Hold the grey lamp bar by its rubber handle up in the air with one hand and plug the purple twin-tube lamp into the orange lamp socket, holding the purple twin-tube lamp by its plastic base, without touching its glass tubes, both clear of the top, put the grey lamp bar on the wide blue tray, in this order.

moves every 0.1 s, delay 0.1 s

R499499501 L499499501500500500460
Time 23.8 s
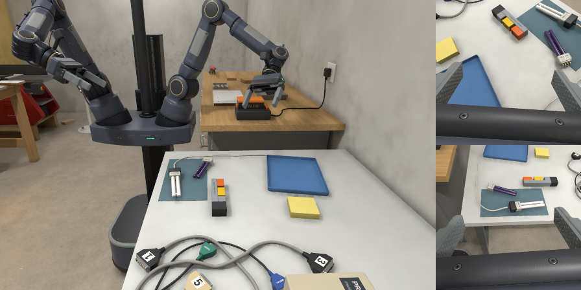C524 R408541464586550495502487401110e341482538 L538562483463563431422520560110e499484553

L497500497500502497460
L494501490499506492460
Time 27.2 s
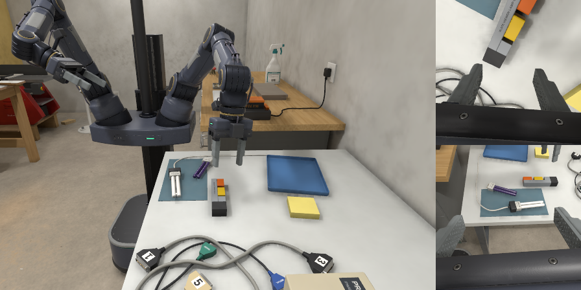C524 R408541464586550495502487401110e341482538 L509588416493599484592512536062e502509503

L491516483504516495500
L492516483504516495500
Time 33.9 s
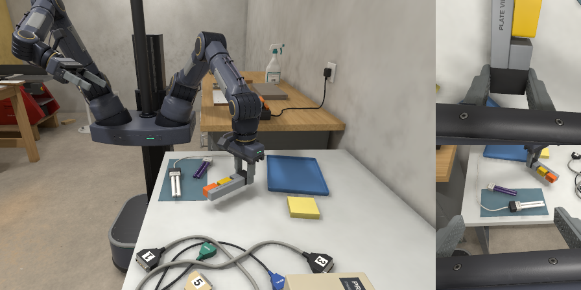C524 R408542464586550495502487401110e341482538 L523606431504600505434499575039e496514495

L503515505499488500500
L502522505499492500500
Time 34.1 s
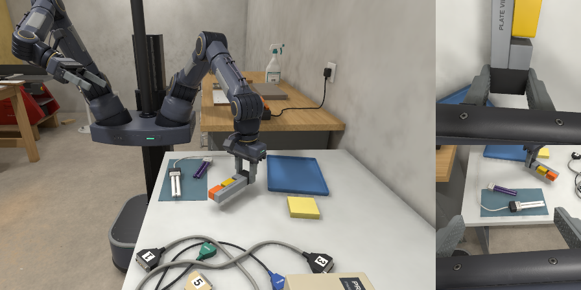C524 R408541464586550495502487401110e341482538 L524607432503600505425499566039e496514495

L501521503500495500500
L500514502
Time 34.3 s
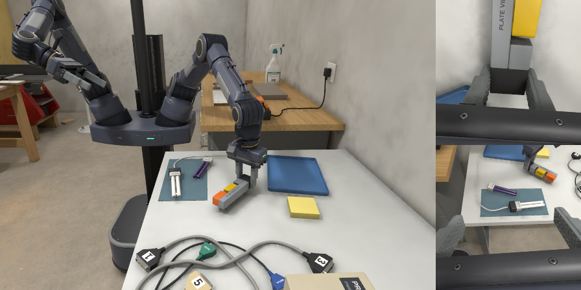C524 R408542464586550495502487401110e341482538 L525612433503600505421499561039e497516494

L500505501
L500500501499500500500
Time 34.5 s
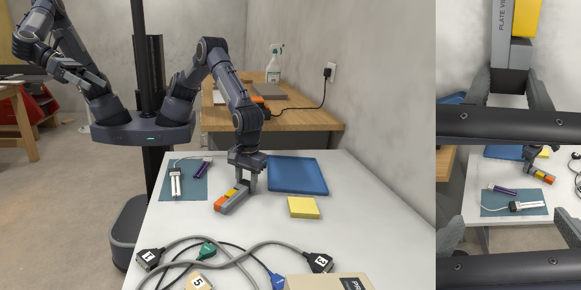C524 R408542464586550495502487401110e341482538 L525616433503600506419499559039e497517493

hold
hold
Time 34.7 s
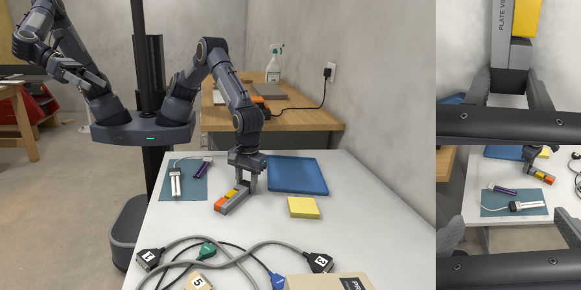C524 R408541464586550495502487401110e341482538 L525616433503600505419499559039e497517493

R499499501500500500460 L499499501500500500517
R499499501500500500460
R499499501500500500460
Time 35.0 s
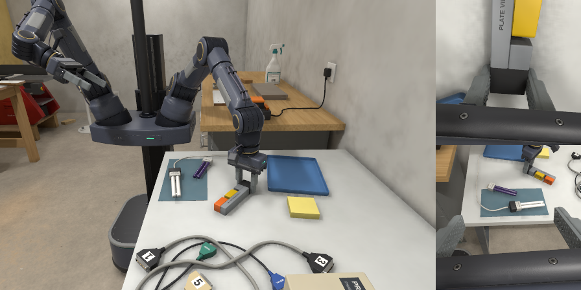C524 R408541464586550495502487401110e341482538 L525616433503600505419500559039e497517493

hold
R500500501500500500460
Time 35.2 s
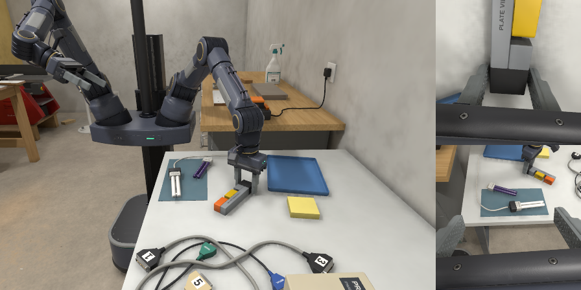C524 R408541464586550495502487401107e341482538 L525616433503600505419499559054e497517493

R500500501500500500465
hold
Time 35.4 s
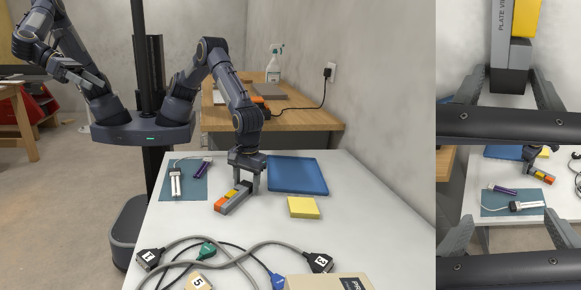C524 R408541464586550495502487401078e341482538 L525616433503600505419499559056e497517493

hold
hold
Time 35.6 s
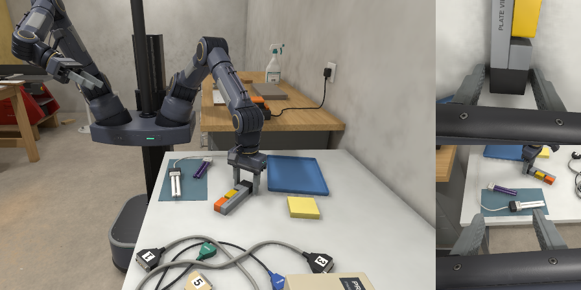C524 R408542464586550495502487401058e341482538 L525616433503600505419499559056e497517493

hold
R506502502498498502500 L500498500498500501500
R518508503495495506500 L499498499493500504500
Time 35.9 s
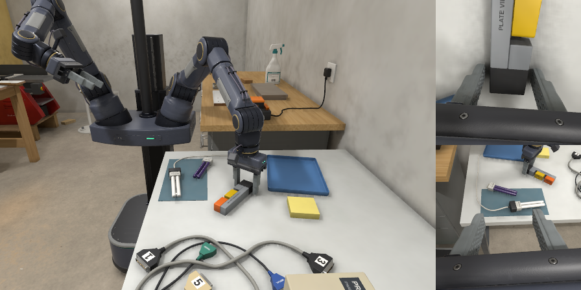C524 R408542464586550495502487401058e341482538 L525616433503600505419499559056e497517493

R530512504493492510500 L499498500489499507500
R536515504492490512500 L499496500487500510500
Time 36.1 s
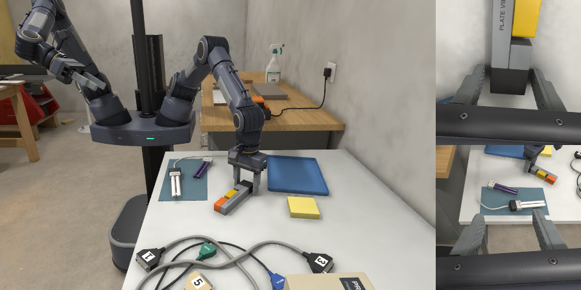C524 R411543465584554496506484401058e343482537 L525616433500600501419500559056e499516495

R538516504491489513500 L498496499486500511500
R536516505491489512500 L498496499486500510500
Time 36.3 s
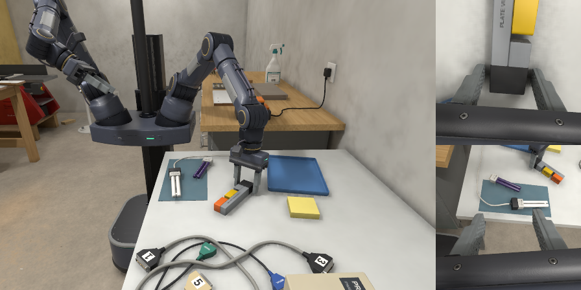C524 R419547465579561499515479403058e346482534 L525615433493599491419500559056e503514499

R536515505492488512500 L498496499486500510500
R537516505493488512500 L499496499485500511500
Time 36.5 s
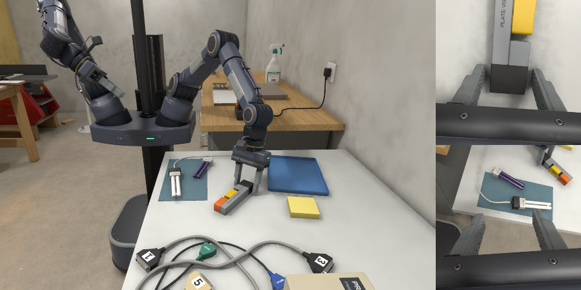C524 R427550466573568501525475407058e351482531 L524615432486597481419500559056e507513503

R537517504494488511500 L499498499485500511500
R536517504494487511500 L498498500486500510500
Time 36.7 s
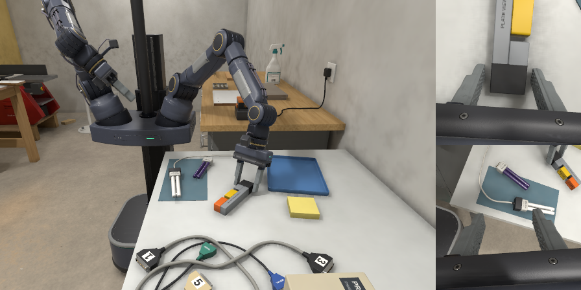C524 R436554467566575504537473411058e358483527 L524614432478593470419500559056e512513508

R536518505494486511500 L497498500486500510500
R537520505495485511500 L498498500486500510500
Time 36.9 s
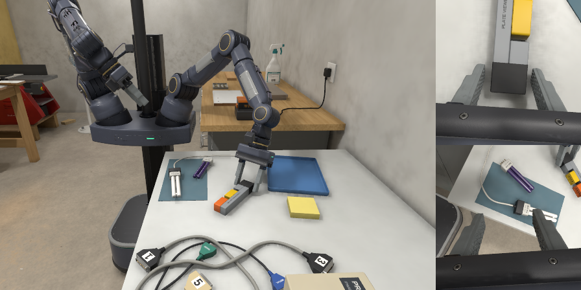C524 R444558468559580507547473416058e365484523 L524614432471588461419500559056e517514512

R536521505496486511500 L499499500487500510500
R537523505496485511500 L499500500488500509500
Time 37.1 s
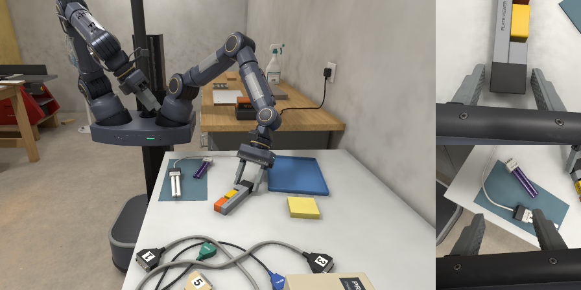C524 R452562468551585510559474423058e374487520 L524614432465581452419500559056e523516516

R536525505497485510500 L499500500490500507500
R535528506497485510500 L498499500493500505500
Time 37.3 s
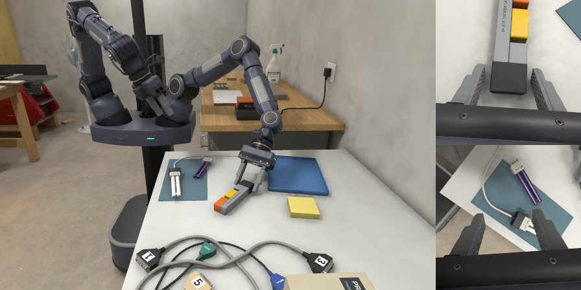C524 R461567469542590513569478431058e384491516 L524614431460573445419500559056e527520520

R536532506498485510500 L499499501496500503500
R536534506498485509500 Le506506504
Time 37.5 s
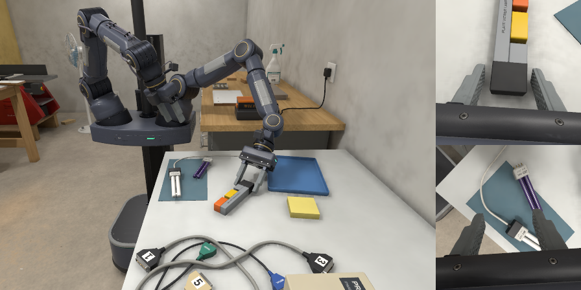C524 R469574470533593516578482440058e394497514 L524614431457568441419500559056e530522522

R534536505498485509500
R533536506499486509500
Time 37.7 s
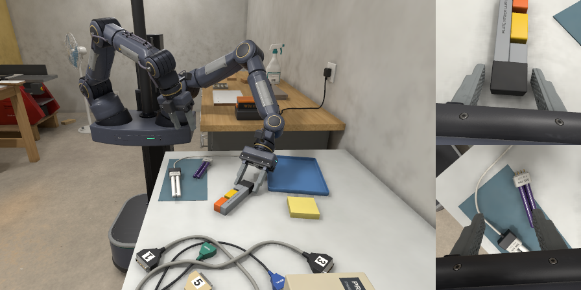C524 R477581471524595518586488450058e405505511 L524614431457567440419500559056e531523523

R529533505499488508500
R525528504499489506500
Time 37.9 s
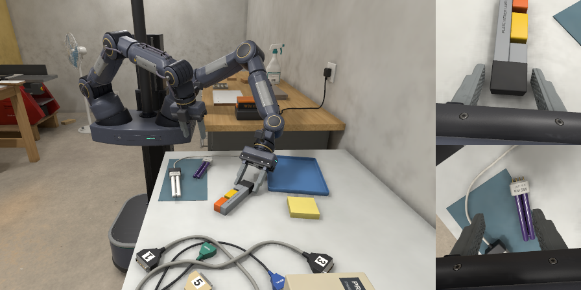C524 R484589473515597520591494460058e415517509 L524614431457567440419500559056e532524524

R517519503499492504500
R507508502
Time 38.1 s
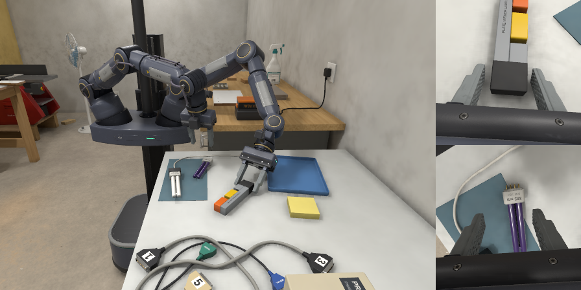C524 R490596473508598520595499468058e423529509 L524614431457567440419500559056e532523524

hold
hold
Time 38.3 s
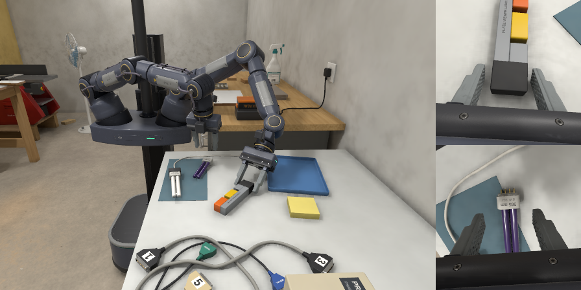C524 R492598474506598520596501471058e426535509 L524614431457567440419500559056e532523524

hold
hold
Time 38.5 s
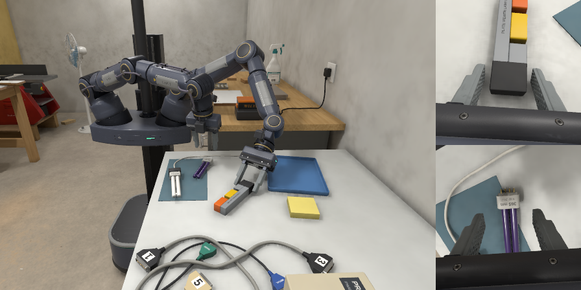C524 R492598473506598520596500471058e426535509 L524614431457567440419500559056e532523524

hold
R498498503
R497498503
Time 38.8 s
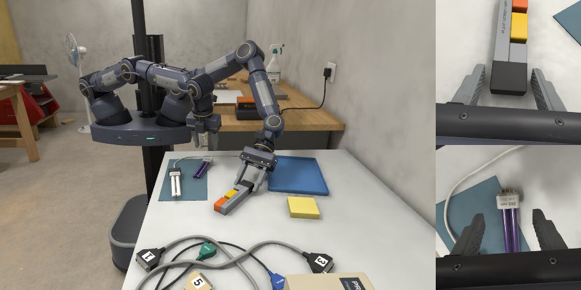C524 R492598473506598520596500470058e426535509 L524614431457567440419500559056e532524524

hold
hold
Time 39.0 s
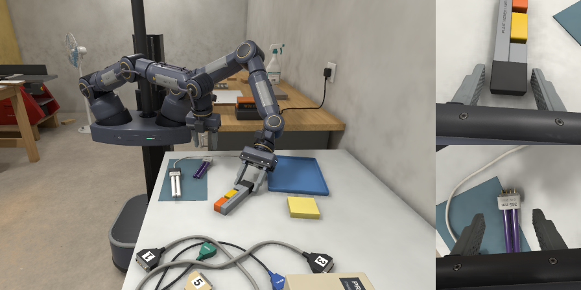C524 R492598474506598520596500470058e425533509 L524614431457567440419500559056e532524524

R499500501
R499502501
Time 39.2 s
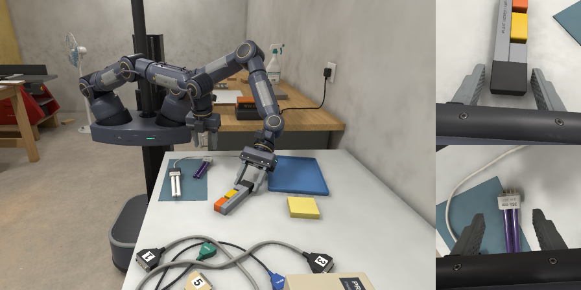C524 R492598474506598520596500471058e425533509 L524614431457567440419500559056e532524524

R499513502
R500526504
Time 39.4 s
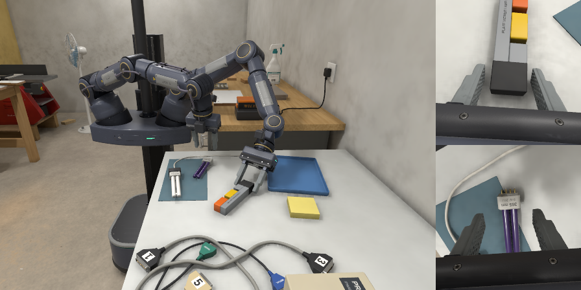C524 R492599474506598520596500470058e425534509 L524614431457567440419500559056e532524524

R500530505
R500528505
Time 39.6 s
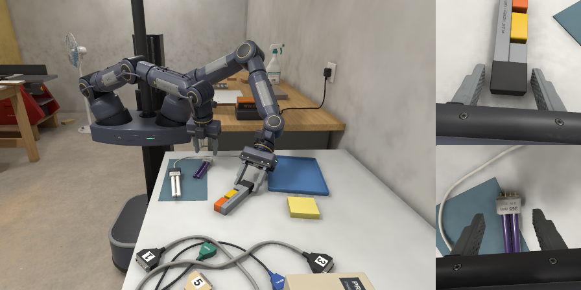C524 R492606475506598520596500471058e426535509 L524614431457567440419500559056e532524524

R500523504
R500518504
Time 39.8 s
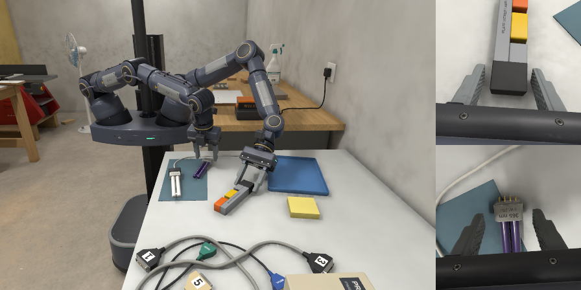C524 R492612475506598520596500471058e426537509 L524614431457567440419500559056e532524524

R500508502
R499503502
